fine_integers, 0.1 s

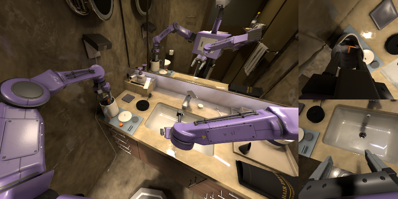R 427 -75 972, 54 6 -84, 10 -99 0, 94. L 626 384 984, 3 1 -100, 25 -97 0, 50. Base. Head 7 43. Camera 133 10 1472, 73 9 -68, 12 -99 0
42650,-7461,97159,-29815,-1519,-8816,9400,62637,38372,98413,-31076,-3989,-469,4970,0,0,0,1228,7489

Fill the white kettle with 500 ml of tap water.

42582,-7448,97180,-29813,-1522,-8831,9400,58512,37429,99317,-30795,-3962,-2748,4970,-2,0,1,1202,7488
